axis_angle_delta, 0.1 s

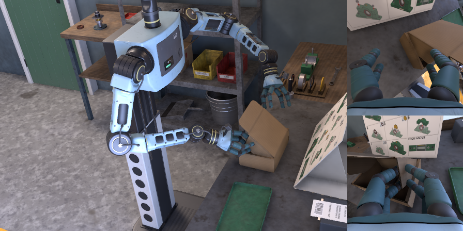R 467 -84 109, 86 37 -35, 31 -92 -23, 0, tips 18 -8 131, 19 6 131, -19 9 130, -19 -5 130. L 501 192 132, 34 -55 -76, -47 -80 37, 100, tips 18 58 131, 19 -58 131, -19 -58 131, -19 58 131. Base. Camera 908 -1331 1160, -44 71 -55, 88 45 -13

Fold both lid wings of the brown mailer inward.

right position: 0.0 0.1 0.0; rotation: 0.04 -0.55 0.83 0.5; gripper: 0.0; thumb: 0.0 1.4 -0.7; index: 0.0 -1.8 -0.8; middle: 0.0 -1.3 -0.5; ring: 0.0 1.8 -1.1
left position: 5.4 -2.9 0.4; rotation: -0.57 0.50 -0.65 10.4; gripper: 10.0; thumb: 0.0 0.0 0.1; index: 0.0 0.0 0.0; middle: 0.0 0.0 0.0; ring: 0.0 0.0 0.0
base: 0.0 0.0 0.0
